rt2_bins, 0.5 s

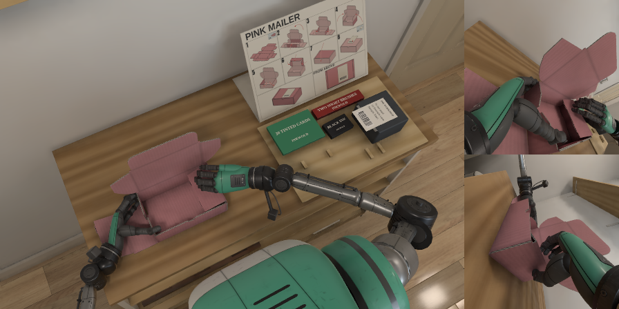R 492 -84 865, 66 31 -69, 3 90 44, 40, tips 15 20 124, 21 74 125, 4 77 125, -13 72 122, -28 75 110. L 490 102 852, 0 -99 -10, -100 -1 7, 96, tips 31 18 119, 22 -115 119, 4 -113 122, -13 -114 117, -26 -104 102. Base. Camera 38 93 2004, 39 -21 -90, -46 -89 1

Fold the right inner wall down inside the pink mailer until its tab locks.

0 130 127 117 66 109 123 187 129 133 127 128 123 128 128 125 128 128 126 128 128 124 128 128 128 128 128 128 128 0 128 128 128 128 128 128 128 128 128 128 128 128 128 128 128 128 128 128
